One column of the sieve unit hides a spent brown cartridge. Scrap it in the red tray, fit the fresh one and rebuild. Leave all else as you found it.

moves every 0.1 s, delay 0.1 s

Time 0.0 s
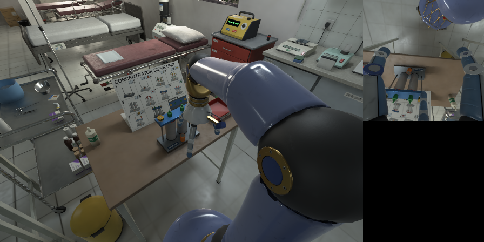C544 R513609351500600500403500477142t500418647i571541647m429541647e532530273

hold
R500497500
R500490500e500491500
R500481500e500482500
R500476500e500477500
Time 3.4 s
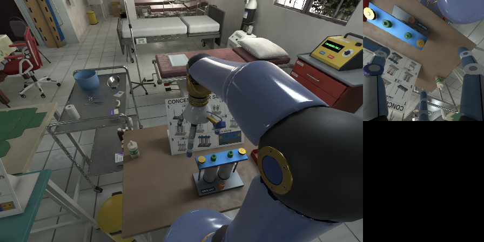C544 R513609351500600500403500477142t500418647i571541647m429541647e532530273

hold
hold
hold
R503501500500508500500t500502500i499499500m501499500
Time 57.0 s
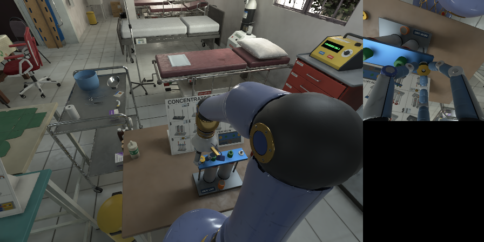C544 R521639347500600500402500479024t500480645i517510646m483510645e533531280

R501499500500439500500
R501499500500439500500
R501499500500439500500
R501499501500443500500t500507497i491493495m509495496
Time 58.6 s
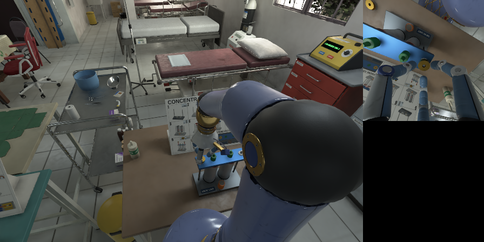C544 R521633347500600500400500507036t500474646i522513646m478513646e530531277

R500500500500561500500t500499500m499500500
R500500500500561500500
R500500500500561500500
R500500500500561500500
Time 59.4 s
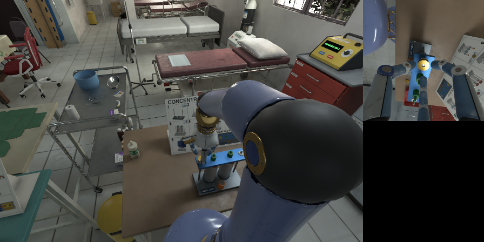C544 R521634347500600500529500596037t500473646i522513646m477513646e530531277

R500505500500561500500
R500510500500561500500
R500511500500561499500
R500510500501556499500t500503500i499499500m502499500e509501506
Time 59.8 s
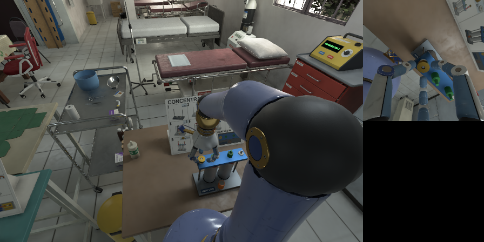C544 R521637347500600499593500537037t500473646i522513646m477513646e531531279

R500506500501535500500t500505500i497498500m504498500e507501503
hold
R500500500500502500500t500500501i497498500m504498500
R500500500500497500500t500499500i497498500m504498500
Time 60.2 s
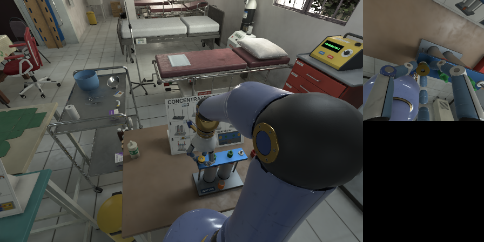C544 R521638347500600500600500507030t500477647i520512646m481511646e533531280

Rt500503499i498499499m502499499
Rt500508497i494496497m507496497
Rt500507498i495497498m506497497
Rt500507497i494496497m507496496
R500499500500496500500t500508496i492495496m509495495
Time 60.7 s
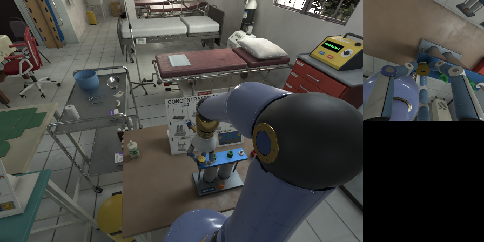C544 R521639347500600500600500509026t500478647i518511646m482510646e533531280

R500499500500475500500t500508497
R500499500500453500500
R500499500500441500500t500508497i492494496m509495496
R500499500500440500500t500509496i490493495m511494495
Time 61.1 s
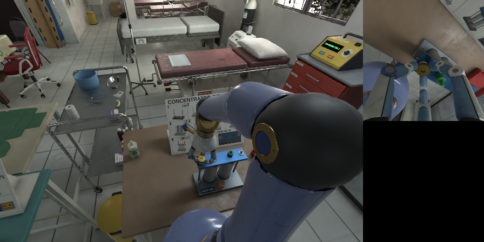C544 R521639347500600500585500553025t500478646i517511645m482510645e533531280

R501499500499439500500t500511495i489492494m512494494
R501499500499439500500i488491494m513493494
R501499500500439500500m513494494
R500499500500439500500e503500500
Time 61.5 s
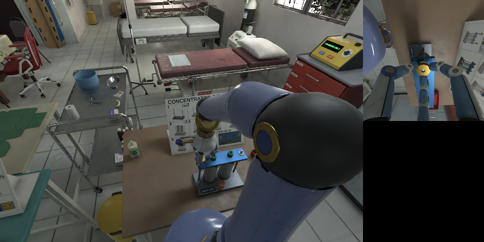C544 R521639347500600500513500599025t500479646i517511645m483510645e533531280

R500499500500438500500
R501499500499439501500
R501499499499439500500
R501499500500439500500e507501501
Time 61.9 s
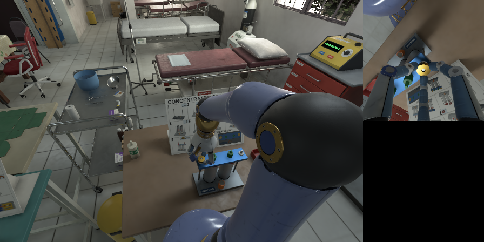C544 R521638347500600500430500571025t500479646i517511646m484510645e535531281

R501499499500439500500
R501499499500439500500t500510496i487490493m511493494
R501499500500439500500e520502504
R501499500500439500500
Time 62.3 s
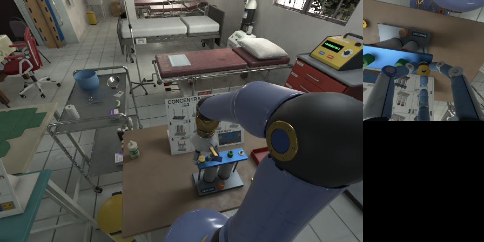C544 R521638347500600500401500490025t500480646i517512646m483510646e541532281

R502499500500439500500m513494493
R501500500500439500500t500509496i488488492m514493493
R501500500500439500500
R501499500500444500500t500507497i492491495m511495495
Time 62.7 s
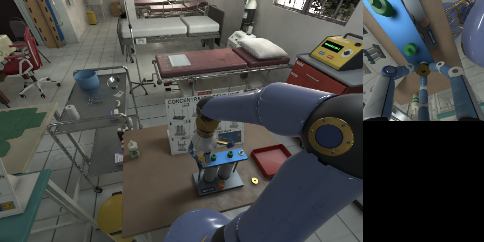C544 R521638347500600500446500416024t500480646i516512645m482510646e558536286

R501499501500465500500t500502499i497498499m504499499
R501500501500488500500t500499500i500502501m500501500
R500500500500500500500i501502500m500501500
R500499500500507500500t500498500i502501500m500501499
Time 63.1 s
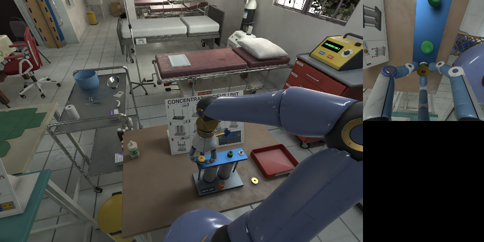C544 R521638347500600500485500401027t500479646i517513646m480511647e565539288

R500496500500527500500t500497500i502501500m499501499
R500492500500548500500i502501500e463484483
R500489499500559499500i502501500m499500500
R499488500500561499500t500499500i502500500
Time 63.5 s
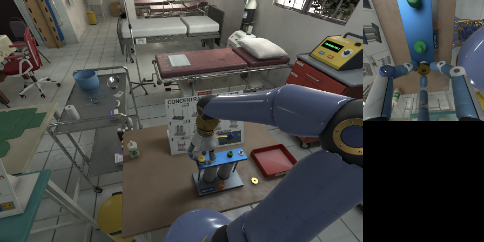C544 R521636347500600500441500419032t500476646i519514646m479512646e551534282

R500491500500561500500t500498501i503500501m499501501
R500497500500561500500
R500500500500560500500i502500500m499501500
R500500500500560500500t500499500e482498497
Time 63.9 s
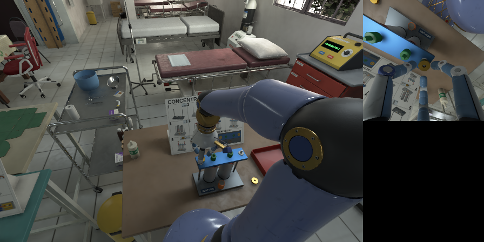C544 R521633347500600500400500496035t500474647i522514647m478513647e536531278

R501500500500561500500m499500500
R501500499500561500500
R500499500500561500500
R500499500500560500500
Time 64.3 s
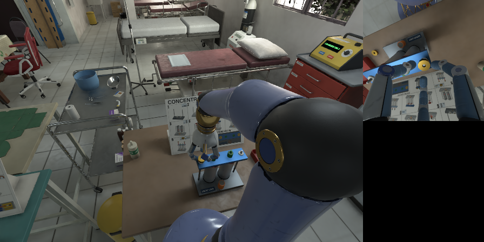C544 R521633347500600500435500576037t500474647i523514646m477513646e534531277

R499500500500561500500
R500500500500561499500
R501500500500561499500e498500499
R500501500501561500500
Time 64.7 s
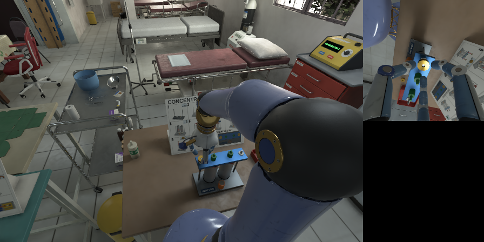C544 R521633347500600500518500598037t500474647i523514646m477513646e532531277

R500506500501561500500
R500510500500561500500
R500511500500561500500e481501505
R500509500500556500500t500503500i499499500m502499500e488501504
